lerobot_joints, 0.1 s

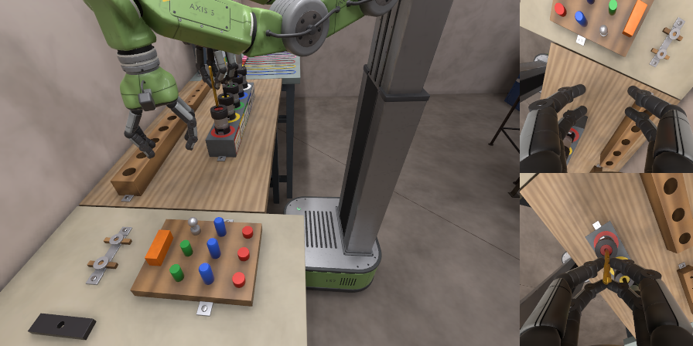R joints -49 -4 85 27 128 138 -153, 386 154 1067, 0 0 -100, 86 -51 0, 3, tips 19 -8 147, 18 11 146, -18 6 146, -18 -6 146. L joints 31 -16 78 50 59 -146 -130, 439 409 1035, 0 -1 -100, 93 37 0, 60, tips 18 38 146, 18 -38 147, -18 -38 147, -18 38 146. Torso joints 832. Base. Camera 191 822 1304, 12 -76 -64, -99 -10 -7
{"right_j1.pos": -49.0, "right_j2.pos": -3.7, "right_j3.pos": 84.8, "right_j4.pos": 27.0, "right_j5.pos": 127.8, "right_j6.pos": 137.5, "right_j7.pos": -152.8, "right_grip.pos": 2, "right_thumb_x.pos": 18.8, "right_thumb_y.pos": -7.9, "right_thumb_z.pos": 146.8, "right_index_x.pos": 18.4, "right_index_y.pos": 11.0, "right_index_z.pos": 146.4, "right_middle_x.pos": -18.4, "right_middle_y.pos": 6.2, "right_middle_z.pos": 145.8, "right_ring_x.pos": -18.4, "right_ring_y.pos": -6.4, "right_ring_z.pos": 145.8, "left_j1.pos": 30.6, "left_j2.pos": -16.4, "left_j3.pos": 77.8, "left_j4.pos": 50.4, "left_j5.pos": 58.9, "left_j6.pos": -146.0, "left_j7.pos": -130.0, "left_grip.pos": 47, "left_thumb_x.pos": 18.2, "left_thumb_y.pos": 37.9, "left_thumb_z.pos": 146.1, "left_index_x.pos": 18.4, "left_index_y.pos": -37.8, "left_index_z.pos": 146.6, "left_middle_x.pos": -18.4, "left_middle_y.pos": -37.8, "left_middle_z.pos": 146.7, "left_ring_x.pos": -18.4, "left_ring_y.pos": 37.8, "left_ring_z.pos": 146.3, "t1.pos": 831.6, "forward.pos": 0.0, "left.pos": 0.0, "turn_left.pos": 0.0}

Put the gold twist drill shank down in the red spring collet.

{"right_j1.pos": -49.1, "right_j2.pos": -3.9, "right_j3.pos": 84.3, "right_j4.pos": 27.5, "right_j5.pos": 128.3, "right_j6.pos": 137.1, "right_j7.pos": -152.3, "right_grip.pos": 0, "right_thumb_x.pos": 18.8, "right_thumb_y.pos": -2.4, "right_thumb_z.pos": 144.5, "right_index_x.pos": 18.4, "right_index_y.pos": 3.9, "right_index_z.pos": 143.5, "right_middle_x.pos": -18.4, "right_middle_y.pos": 1.7, "right_middle_z.pos": 143.7, "right_ring_x.pos": -18.4, "right_ring_y.pos": -1.9, "right_ring_z.pos": 143.7, "left_j1.pos": 30.6, "left_j2.pos": -16.4, "left_j3.pos": 77.8, "left_j4.pos": 50.4, "left_j5.pos": 58.9, "left_j6.pos": -146.0, "left_j7.pos": -130.0, "left_grip.pos": 48, "left_thumb_x.pos": 18.2, "left_thumb_y.pos": 38.0, "left_thumb_z.pos": 146.1, "left_index_x.pos": 18.4, "left_index_y.pos": -38.2, "left_index_z.pos": 146.6, "left_middle_x.pos": -18.4, "left_middle_y.pos": -38.4, "left_middle_z.pos": 146.7, "left_ring_x.pos": -18.4, "left_ring_y.pos": 37.6, "left_ring_z.pos": 146.3, "t1.pos": 831.6, "forward.pos": -0.1, "left.pos": 0.0, "turn_left.pos": 0.0}
